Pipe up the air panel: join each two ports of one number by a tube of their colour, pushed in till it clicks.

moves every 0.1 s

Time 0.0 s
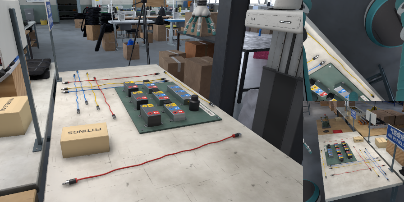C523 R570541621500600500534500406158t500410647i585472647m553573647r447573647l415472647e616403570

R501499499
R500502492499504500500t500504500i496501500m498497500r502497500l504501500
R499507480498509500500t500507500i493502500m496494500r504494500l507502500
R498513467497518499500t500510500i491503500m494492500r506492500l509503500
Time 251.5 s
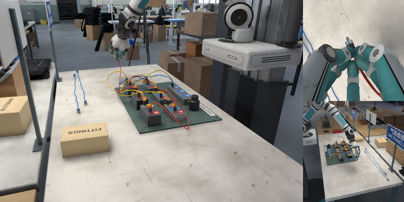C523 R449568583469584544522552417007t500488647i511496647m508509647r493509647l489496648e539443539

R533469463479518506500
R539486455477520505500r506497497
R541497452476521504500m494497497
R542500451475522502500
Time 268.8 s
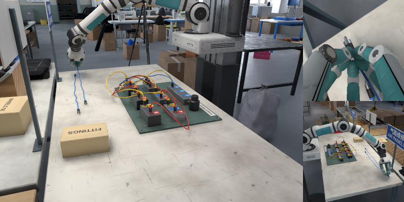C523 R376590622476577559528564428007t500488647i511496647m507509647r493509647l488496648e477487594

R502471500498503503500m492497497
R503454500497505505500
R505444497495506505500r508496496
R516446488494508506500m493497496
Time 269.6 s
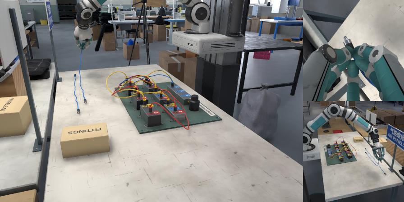C523 R396560606474582551498552415006t500488647i511496647m506508647r493509647l488496648e495455591

R551499462491513508500
R551500462491513508500
R550500461490514508500
R550500461489515507500
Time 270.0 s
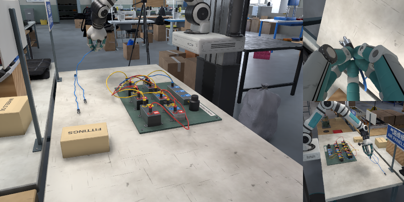C523 R419560589473585544474538411006t500488647i511496647m506508647r493509647l488496648e509443586

R550500461489515507500r509496495
R550500462489515507500
R550500462489516507500
R550500462489517507500
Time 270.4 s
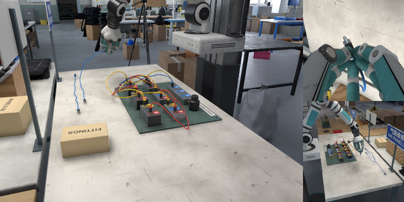C523 R441560572472589537450519416006t500488647i512496647m506508647r493508647l488496648e523435584

R550500461488516507500r510496495
R549500461488516506500
R549500462488517506500
R550501462488517505500
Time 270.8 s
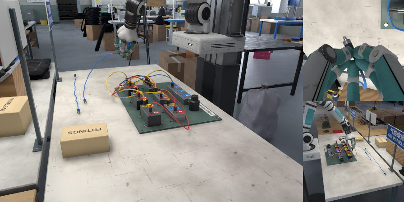C523 R463560555471591528429499429006t500488647i512496647m506508647r493509647l488496648e536430582

R550500462488517505500m493498496
R550500462488516504500
R550500461488516504500
R550500461488516503500
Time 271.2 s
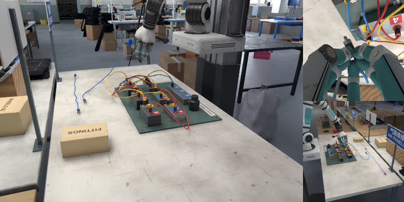C523 R485560537470593519415483450006t500488647i512496648m507509646r494509647l488496648e545428582

R549500461489515503500
R549500462490515502500
R550500461490515502500
R550500461490514502500
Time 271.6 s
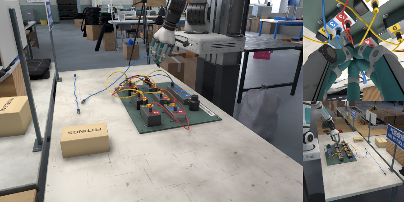C523 R507560520469594512407473474006t500488647i512496648m507509646r494509647l488496648e552428580

R549501461490513501500m491498496
R548507462491512501500m491498497
R545516464491511501500
R534533473492510500500
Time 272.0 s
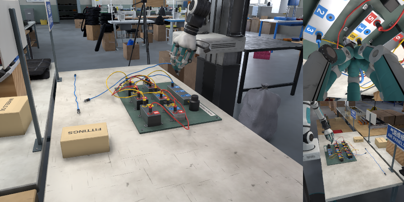C523 R528565504468595505405469495006t500488647i512496648m507509647r494509647l488496648e556430572

R521546484493508499500
R509543493495506500500
R502532498497504500500
R500517500
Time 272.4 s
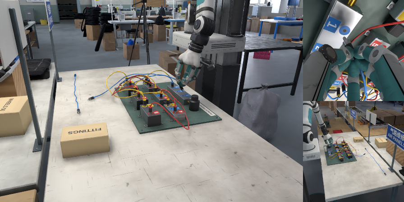C523 R531582501469595503405469505006t500488647i512496648m507509647r494509647l488496648e557437557

hold
R500499501499500500500
Rm491498496
hold
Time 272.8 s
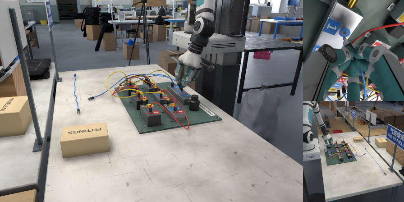C523 R531582501469595502405469505006t500488647i512496648m506508647r494509647l488496648e556437556

hold
hold
R500499502
R499499502
hold
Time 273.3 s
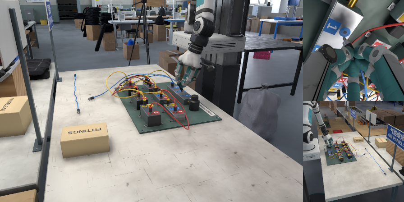C523 R531582502469595502405469505006t500488647i512496648m506508647r494509647l488496648e556437556

hold
hold
R502503499
R503506496
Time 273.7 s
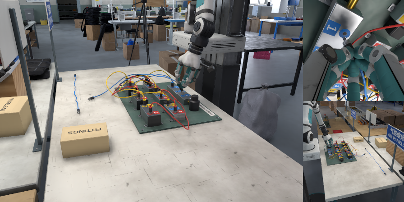C523 R532583501469595502405469505006t500488647i512496648m506508647r494509647l488496648e556438555

R501505498
R498503501
R497502503
R498503503m490498496
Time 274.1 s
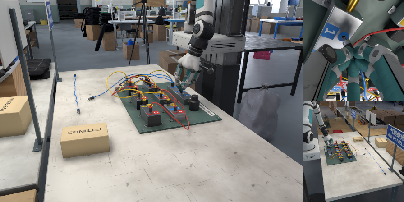C523 R531585501469595502405469505006t500488647i512496648m506508647r494509647l488496648e556439554

R498503503
R498502503
R500503502r509495494
R502503501
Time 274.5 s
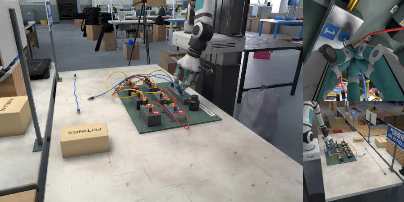C523 R530587501469595502405469505007t500488647i512496647m506509647r494509647l488496648e556439553

R504501501
R506500502
R505500502
R503500501m492497496r510493494
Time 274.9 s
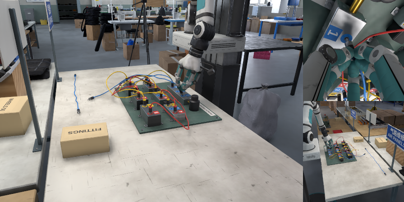C523 R532586501469595502405468505007t500488647i512496647m505509647r493510647l488496648e557439553

hold
hold
hold
hold
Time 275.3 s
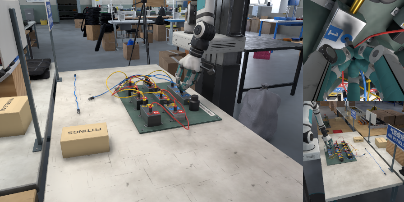C523 R532586501469595502405468505007t500488647i512496647m506509646r493509647l488496648e557439553

Rr510493494
Rm493497497
R501501501500500499500m493496497
R502501501500500497500r510492494
R502500501499500496500
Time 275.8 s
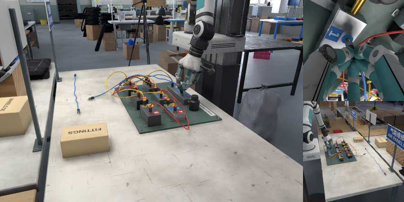C523 R532586501471596502404471505006t500488647i512496647m506509647r494509647l488496648e556439553

R503500501499500495500
R504500501500500493500
R504500501500500492500
R503501501499500493500
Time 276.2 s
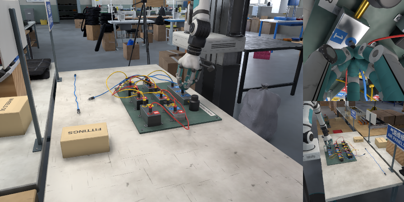C523 R534585501480598501402480505005t500488647i512496648m506508647r494508647l488496648e555438555

R503501501499500494500
R503501500500500495500m493498497
R502504501500500497500
R500507502
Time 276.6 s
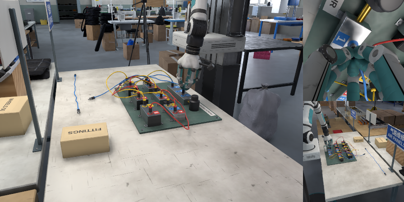C523 R535586501485599501401485505004t500488647i512496648m506507646r494507646l488496648e553438555

R500509503500500499500r509495494
R500511502m494500497
R500513502m494501498
R500514503r509497496
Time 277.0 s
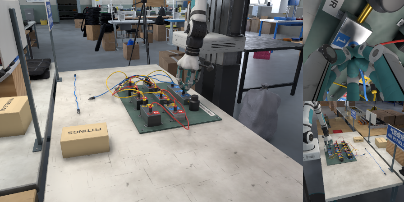C523 R535587501485599501401485505003t500488647i512495648m507506645r495506643l488495648e553439554

R500513503m493502500r508498498
Rm493502500r508499499
R501510503m493503500r507500500
Rm493503500r507500500
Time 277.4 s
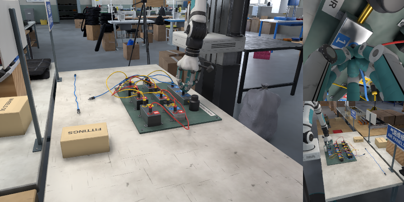C523 R535587501485599501401485505003t500488647i512495648m507506645r495506644l488496648e553439554

R501509503m493504501r507501501
R501506502r506501501
R501502501r506501501
R500499501m492504500r505502501
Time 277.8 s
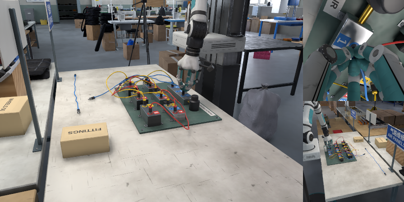C523 R535587501485599501401485505005t500488647i512496648m507509647r496508647l488496648e553439554

R499497501t500500499i499501499m493505499r504502500l501500499
R499497501t500496499i503499499m495507498r501505499l497499499
R500498501t500493499i506498499m498509497r498508498l494498499
Rt500490500i509497499m500512497r494511498l491497499
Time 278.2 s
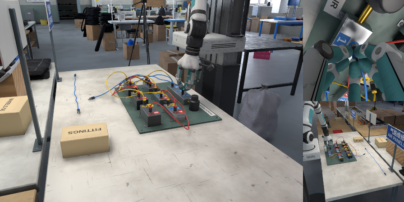C523 R535586501486599501401486505016t500483646i515495646m508515646r493513646l485495646e553438555

Rt500489500i511496500m504515497r492514498l489496500
Rt500489500i512496500m508516498r490517499l488496500
Rt500489500i512496500m511516498r489518499l488496500
Rt500489500i511496500m510506501r491509501l489496500
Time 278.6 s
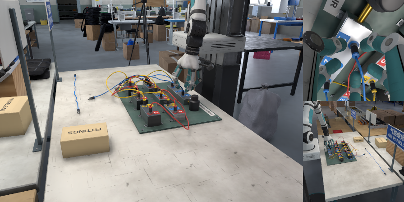C523 R535586501486599501401486505052t500470646i528491646m516532643r482531644l472491646e553438555

Rm507500503r495502502
Rt500496500m504496503r498497502
R500499501
R500496501
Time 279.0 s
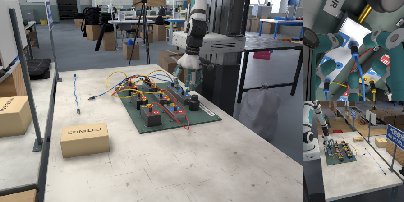C523 R535586501486599501401486505057t500464646i534489646m522529647r479530646l466489646e553438555

R500490501
R500475501
R500461501
R500458501
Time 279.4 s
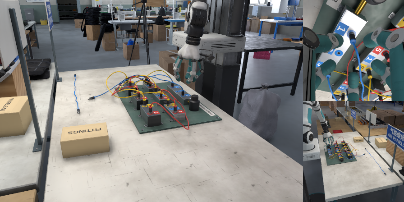C523 R535573501486599501401486505056t500464646i534489646m521529647r479529646l466489646e555433563

R500463501
R500478501
hold
hold
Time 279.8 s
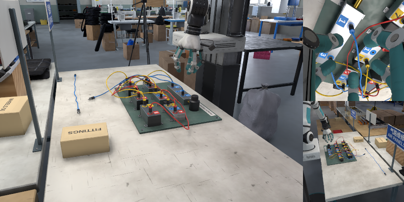C523 R535566501486599501401486505056t500464646i534489646m521529647r479529646l466489646e556430571

hold
B501501500
B508505500
B518511500
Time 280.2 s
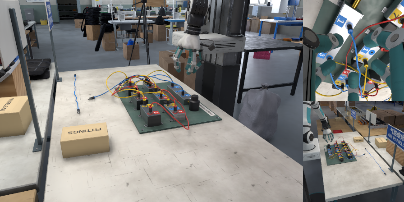C523 R534565500486599501401486505056t500464646i534489646m521529647r479529646l466489646e555430569

B526515500
B524514500
B513508500
hold
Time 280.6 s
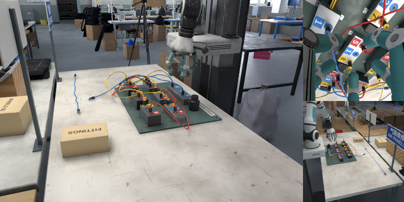C523 R526566491486599502401486505056t500464646i534489646m521529647r479529646l466489646e548430561

hold
hold
hold
hold
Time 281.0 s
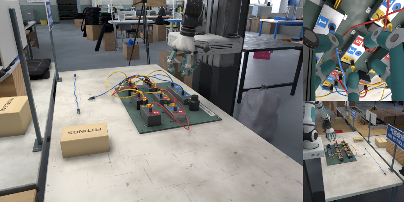C523 R528566492486599501401486505056t500464646i534489646m521529647r479529646l466489646e549430562

hold
hold
hold
R487499505498504501500
